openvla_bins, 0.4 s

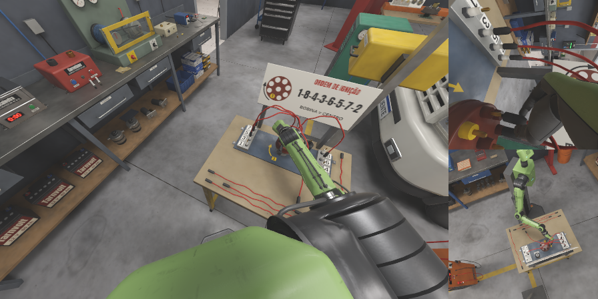R 333 -102 832, 64 2 77, -56 -68 48, 7, tips 14 31 123, 16 61 125, 7 45 62, -10 43 55. Base. Head -18 56. Camera 799, 0 -56 -83

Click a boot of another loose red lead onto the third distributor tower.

128 127 125 128 129 129 20 128 128 128 128 129 128 128 128 131 128 127 130 128 128 128 128 128
